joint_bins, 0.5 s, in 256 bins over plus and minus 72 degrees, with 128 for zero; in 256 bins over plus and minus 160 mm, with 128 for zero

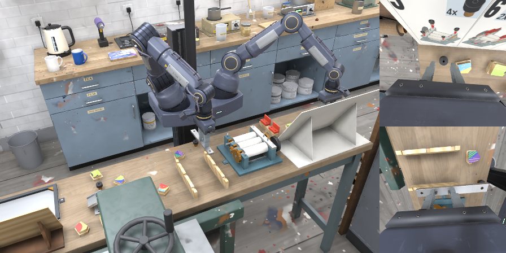R joints -2 33 13 101 -33 56 123, 462 -152 156, 0 -1 -100, -100 -2 0, 37. L joints 45 37 -1 81 -18 49 -36, 397 565 64, 0 0 -100, 0 -100 0, 38. Torso joints 585. Base. Camera 1437 -579 964, -77 29 -57, 38 92 -5

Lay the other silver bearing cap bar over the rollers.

106 149 131 109 127 135 151 1 128 128 128 128 128 128 128 89 128 128 128 128
